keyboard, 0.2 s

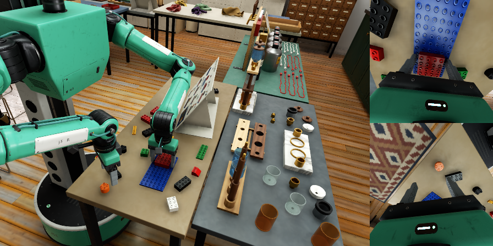R -209 642 557, -1 100 -1, -58 0 82, 77. L -36 730 714, 0 100 1, -96 0 29, 77. Base. Camera 1475, 5 59 81, 100 -8 0

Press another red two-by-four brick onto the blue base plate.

L> r1 s1
